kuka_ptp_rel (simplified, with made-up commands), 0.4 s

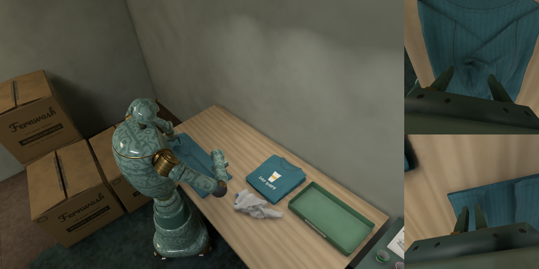R joints 46 36 -73 102 78 -100 0, 395 -160 60, 6 1 -100, -100 -7 -6, 14. L joints 24 72 -65 127 66 -80 -18, 264 321 66, 6 1 -100, 98 -18 6, 77. Torso joints 424. Base. Camera -119 -1101 1428, 31 68 -67, 84 -52 -14

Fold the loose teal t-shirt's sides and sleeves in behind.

R: PTP_REL {A1 1.16, A2 -1.22, A3 0.73, A4 -4.02, A5 1.90, A6 0.49, A7 -3.16}
L: PTP_REL {A1 4.87, A2 -4.00, A3 0.26, A4 -5.67, A5 6.18, A6 -2.93, A7 -16.43}
